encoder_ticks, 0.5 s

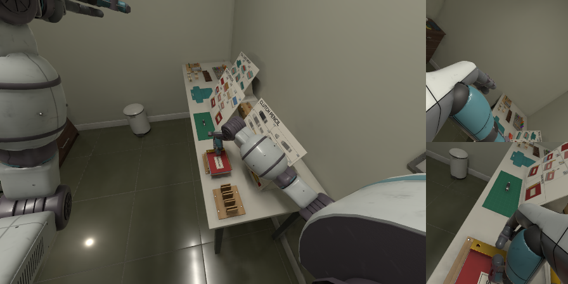R joints 22 31 -16 104 26 -79 40, 648 -270 66, -9 21 -97, 96 -24 -14, 4, tips 23 39 134, 27 72 136, 9 56 79. L joints 63 13 -18 118 26 -89 98, 717 18 692, 47 -83 -30, -86 -51 4, 119, tips 21 14 152, 30 -130 154, 6 -130 154. Torso joints 567. Base. Head -22 46. Camera 103 -30 749, 64 -26 -72, -38 -93 0
2299,2402,1863,3231,2338,1147,2500,4,23,39,134,27,72,136,9,56,79,2763,2201,1842,3394,2343,1034,3168,119,21,14,152,30,-130,154,6,-130,154,567,0,0,2048,1796,2572

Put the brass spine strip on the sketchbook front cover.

2292,2402,1865,3226,2339,1167,2493,0,25,48,129,28,65,133,9,56,80,2763,2201,1842,3393,2343,1035,3168,119,21,13,152,30,-130,154,6,-130,154,567,0,0,2048,1795,2572
